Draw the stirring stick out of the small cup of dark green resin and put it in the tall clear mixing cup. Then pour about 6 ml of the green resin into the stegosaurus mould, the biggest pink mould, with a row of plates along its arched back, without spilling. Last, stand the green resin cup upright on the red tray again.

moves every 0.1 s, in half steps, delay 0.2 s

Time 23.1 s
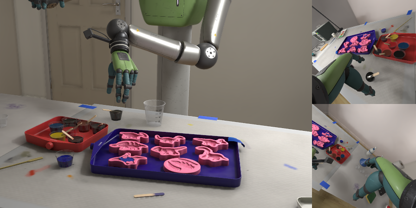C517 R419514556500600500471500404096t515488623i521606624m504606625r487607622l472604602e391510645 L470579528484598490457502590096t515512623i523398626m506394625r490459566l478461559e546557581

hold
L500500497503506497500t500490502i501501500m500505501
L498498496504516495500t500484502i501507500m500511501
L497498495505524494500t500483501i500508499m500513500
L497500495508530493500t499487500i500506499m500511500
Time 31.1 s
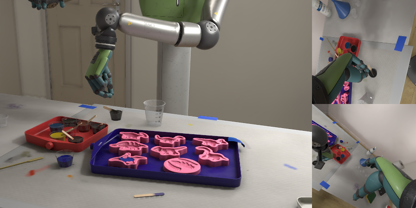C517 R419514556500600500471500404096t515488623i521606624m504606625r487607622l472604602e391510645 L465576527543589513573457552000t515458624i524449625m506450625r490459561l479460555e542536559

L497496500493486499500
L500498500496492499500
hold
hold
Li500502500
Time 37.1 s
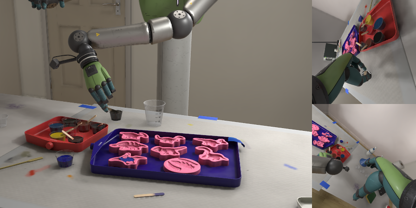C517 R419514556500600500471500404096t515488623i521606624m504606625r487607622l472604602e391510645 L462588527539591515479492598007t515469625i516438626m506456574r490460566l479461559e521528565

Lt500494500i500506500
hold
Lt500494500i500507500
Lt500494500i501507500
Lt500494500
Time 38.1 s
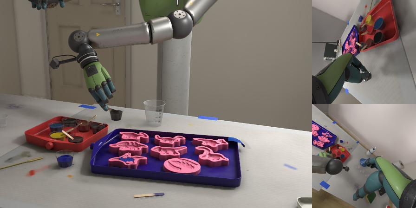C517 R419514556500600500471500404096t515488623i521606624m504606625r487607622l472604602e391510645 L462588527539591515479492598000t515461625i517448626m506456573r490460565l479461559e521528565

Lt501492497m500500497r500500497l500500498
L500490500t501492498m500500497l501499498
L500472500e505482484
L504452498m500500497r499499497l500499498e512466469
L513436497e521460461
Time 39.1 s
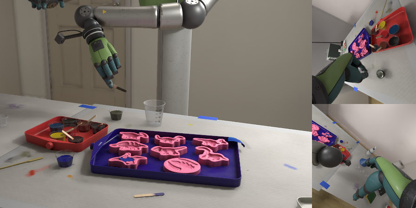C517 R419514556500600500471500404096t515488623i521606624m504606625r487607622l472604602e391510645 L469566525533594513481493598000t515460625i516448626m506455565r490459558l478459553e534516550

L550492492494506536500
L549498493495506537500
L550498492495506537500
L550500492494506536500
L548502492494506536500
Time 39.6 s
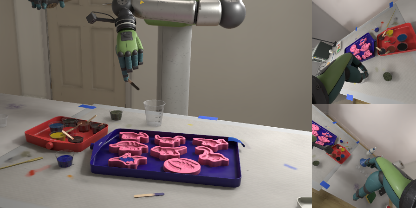C517 R419514556500600500471500404096t515488623i521606624m504606625r487607622l472604602e391510645 L482563522500600507490493599000t515460625i516448626m506455565r490459558l478459553e565518544

L548502492494506536500
L548500492494506536500
L549500490493506538500
L549502490493506538500
L541502494493506531500
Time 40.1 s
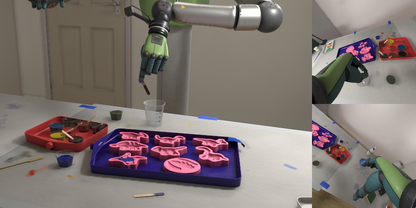C517 R419514556500600500471500404096t515488623i521606624m504606625r487607622l472604602e391510645 L495563519463593501498498600000t515460625i516448626m506455565r490459558l478459553e596520551

L532502495494504523500
L518500497499502514500
L507500498501502506500
hold
hold
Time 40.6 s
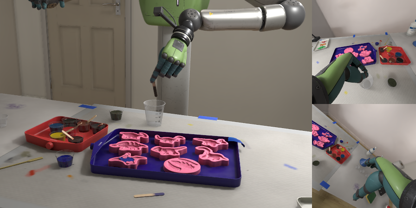C517 R419514556500600500471500404096t515488623i521606624m504606625r487607622l472604602e391510645 L500563518449586500501500600000t515460625i516448626m506455565r490459558l478459553e610518557

hold
hold
hold
hold
L497514503
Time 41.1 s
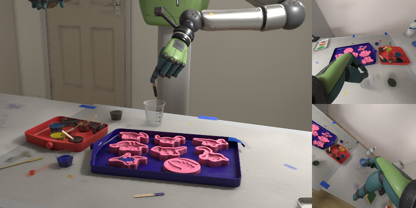C517 R419514556500600500471500404096t515488623i521606624m504606625r487607622l472604602e391510645 L500563518449586500501500600000t515460625i516448626m506455565r490459558l478459553e610518558

L495528503500498500500
L496540502
L499546502
L500550503
L500548500
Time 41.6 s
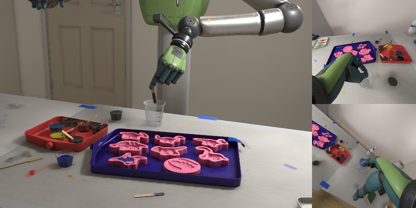C517 R419514556500600500471500404096t515488623i521606624m504606625r487607622l472604602e391510645 L499571519449586500500500600000t515460625i516448626m506455565r490459558l478459553e609522559

L500540500
L500534500
L500526500t502491497m500500499r500499499
L500520500
L500512500
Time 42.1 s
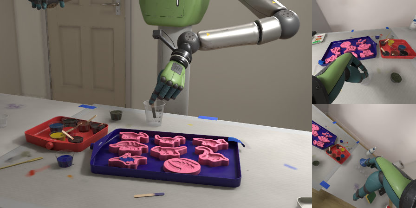C517 R419514556500600500471500404096t515488623i521606624m504606625r487607622l472604602e391510645 L499581519449586500500500600000t515460625i516448626m506455565r490458558l478459553e607527561

hold
hold
hold
Lt501496499i501504499
Lt500501500i500501500
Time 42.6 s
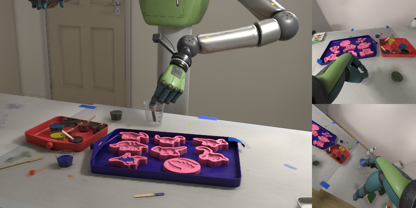C517 R419514556500600500471500404096t515488623i521606624m504606625r487607622l472604602e391510645 L499583519449586500500500600000t515459624i516448626m506455564r490458557l478459552e607528561

Li500499500
Lt500502500i500499500
Lt500502500i499497500
Lt500502500i499495500
Lt500504499i498488500m500501504r500501502l500501502
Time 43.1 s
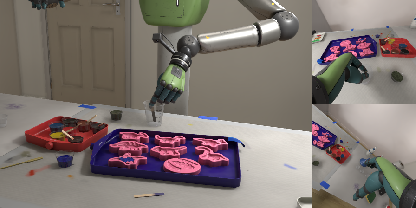C517 R419514556500600500471500404096t515488623i521606624m504606625r487607622l472604602e391510645 L499583519449586500500500600000t515463625i517448626m506455564r490458557l478459552e607528561

Li498487500m500500506r500501504l500500503
Lt500501500i499495499m500500506l500502505
Li500500499m500500502l500501503
Li500503500m500500502r500500502l500500502
Li500502500m500500502r500500502l500500502
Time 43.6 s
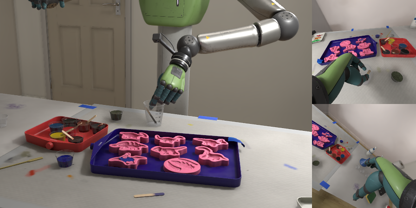C517 R419514556500600500471500404096t515488623i521606624m504606625r487607622l472604602e391510645 L499583519449586500500500600004t515466625i515439626m506456570r490459561l478460557e607528561

L500494500
L500482500m500500502r500500502
L500466500500502500500r500500502l501500501e505480491
L501456498e507474488
L501456498m500501501l501501501
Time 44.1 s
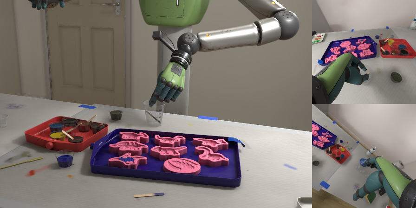C517 R419514556500600500471500404096t515488623i521606624m504606625r487607622l472604602e391510645 L499579519449586500501500600003t515465625i516441626m506456573r490459564l478460559e608526560

L500466500r500501501
L500480500
L500492500
hold
hold
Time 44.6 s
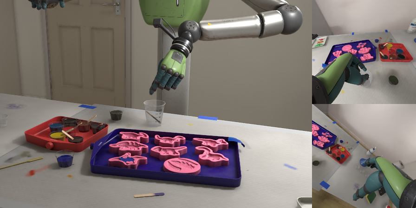C517 R419514556500600500471500404096t515488623i521606624m504606625r487607622l472604602e391510645 L499571519449586500501500600002t515465625i516441626m506457574r490460566l479461560e609522559

L486502504499502494500t500505500i499495500
L470506509499504489500t500510500i499490500
L457508512498506486500t500515500i499485500
L453508514498506483500t500516500i500484500
L449508515498506480500
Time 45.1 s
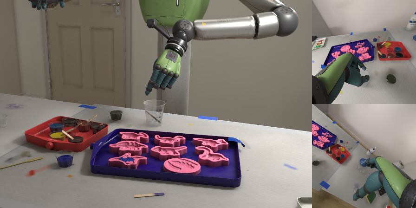C517 R419514556499600500471500404096t515488623i521606624m504606625r487607622l472604602e391510645 L493573521457590501505501600019t515477625i515429626m506457574r490460566l479461560e602525556

L447508514497508482500e434508477
L450508514497508482500
L450510514497506482500
L452514515498506483500
L453518514497506485500
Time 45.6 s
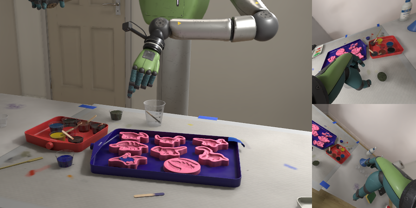C517 R419514556499600500471500404096t515488623i521606624m504606625r487607622l472604602e391510645 L481575525472596501511502599032t515485625i515421626m506457574r490460566l479461560e584528551

L459526513497506487500
L466532511499504492500
L478530508e470508502
L488526506
L494514501
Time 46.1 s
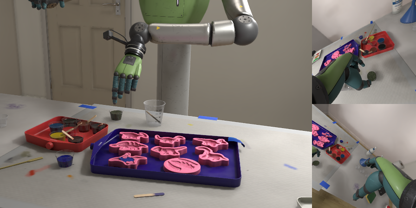C517 R419514556499600500471500404096t515488623i521606624m504606625r487607622l472604602e391510645 L471582528482598500515502599032t515485625i515421626m506457574r490460566l479461560e570531551

L499506502500500500500
L500500500
hold
hold
hold
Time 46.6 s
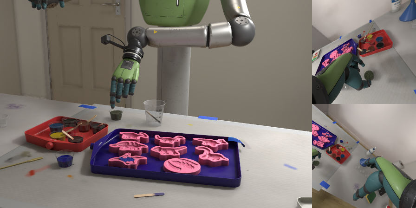C517 R419514556500600500471500404096t515488623i521606624m504606625r487607622l472604602e391510645 L470584528481598500515503599032t515485625i515421626m506457574r490460566l479461560e570532552

hold
L502508501
L502516501
L500520503
L500518503
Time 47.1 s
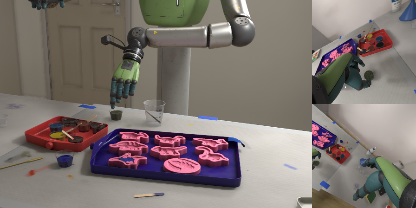C517 R419514556500600500471500404096t515488623i521606624m504606625r487607622l472604602e391510645 L471586528481598500515503599032t515485625i515421626m506457574r490460566l479461560e570532552

L502518501
L500518500
L500516500
L500514500
hold
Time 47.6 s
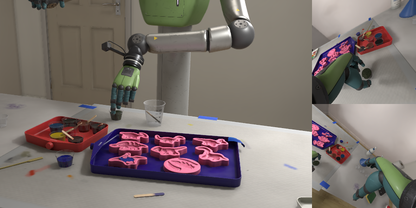C517 R419514556500600500471500404096t515488623i521606624m504606625r487607622l472604602e391510645 L471591529481598500515503599032t515485625i515421626m506457574r490460566l479461560e570535554

hold
hold
hold
L501500498t500494500i500503500
Lt500492500i500509500
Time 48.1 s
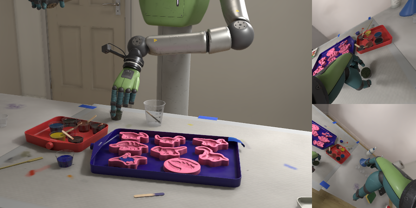C517 R419514556500600500471500404096t515488623i521606624m504606625r487607622l472604602e391510645 L471592529481598500515503599032t515485625i515421626m506457574r490460566l479461560e569535554

Li500512500
Lt500494500i500506500
Lt500496499i500502499
Lt501492498i501504498m500500498r500500498l500500498
Lm500500497r500500497
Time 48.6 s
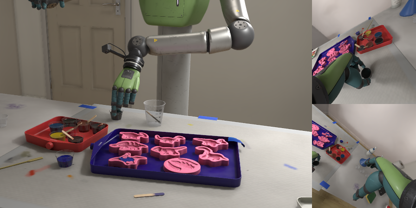C517 R419514556500600500471500404096t515488623i521606624m504606625r487607622l472604602e391510645 L471592529481598500515503599023t515479625i515427626m506457574r490460566l479461560e570535554

Lt501493499i501508499m500500497l501500497
Lm500500497r500500497
Lm500500497r500500497l501500497
hold
Lm500500497r500499498l500499498
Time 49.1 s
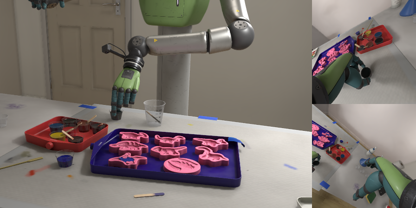C517 R419514556500600500471500404096t515488623i521606624m504606625r487607622l472604602e391510645 L471592529481598500515503599022t515479625i515428625m506457569r490460561l479461556e570535554

hold
hold
hold
L500488500m500499500r499499499l500499499
L500478500
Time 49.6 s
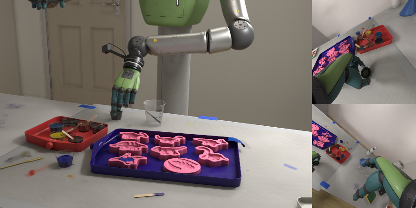C517 R419514556500600500471500404096t515488623i521606624m504606625r487607622l472604602e391510645 L471591529481598500515503599022t515479625i515428625m506457567r491459560l479460554e570535554

L500470500e499484489
L500466500
L500462500
L500460497
L503460487
